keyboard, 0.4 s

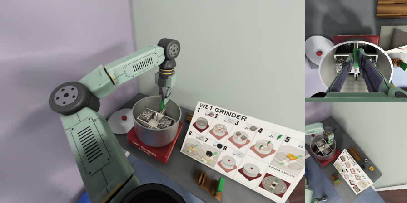R 60 330 436, 0 100 0, 85 0 -52, 13. Base. Camera 581, 0 62 78, 100 0 0

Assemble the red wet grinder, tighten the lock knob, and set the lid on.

> f4 w1 x12
